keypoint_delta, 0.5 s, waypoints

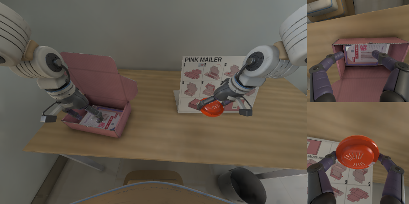R 240 344 273, -5 97 25, -99 0 -17, 85, tips 0 -53 146, 0 48 147. L -250 353 215, 0 100 0, -98 0 18, 63, tips 0 40 140, 0 -40 141. Base. Head 0 49. Camera 503, 0 76 65, 100 0 0

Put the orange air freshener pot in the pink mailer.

R500500500485500497514500503t500516500i500477498 L499500500497500501506500499i500500500 B502511497 E500500
